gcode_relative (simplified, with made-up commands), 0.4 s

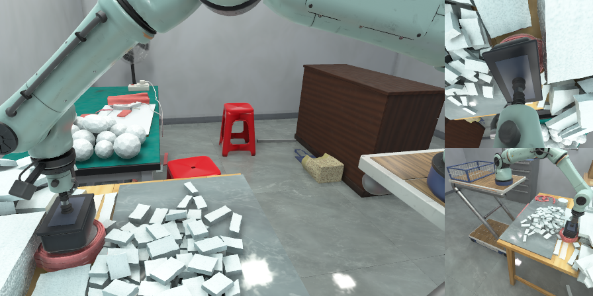R 929 -304 98, 0 0 -100, 100 0 0, 0. Camera 735 216 447, -19 -89 -41, -98 20 2

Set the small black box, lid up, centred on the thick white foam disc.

G91 G1 X-0.1 Y0.1 Z-8.9
